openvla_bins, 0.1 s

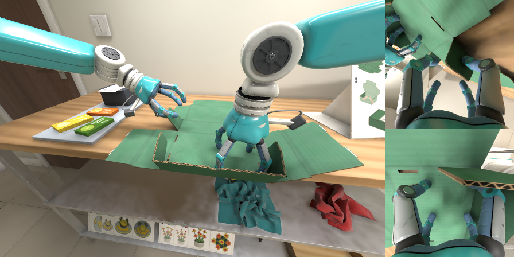R 103 69 304, 0 82 57, -80 34 -49, 90, tips 0 -51 123, 52 0 123, 0 52 123, -52 0 123. L -52 -64 408, 81 51 27, -57 62 54, 62, tips 0 39 123, 36 0 123, 0 -37 123, -37 0 124. Base. Head 12 32. Camera 234, 0 -85 -53

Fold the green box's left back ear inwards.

128 128 127 126 127 129 181 128 128 128 128 128 128 128 128 128 128 128 128 138 128 127 128 128 128 121 128 127 128 128 128 128 128 128 128 128 128 128 128 128 128 128 128
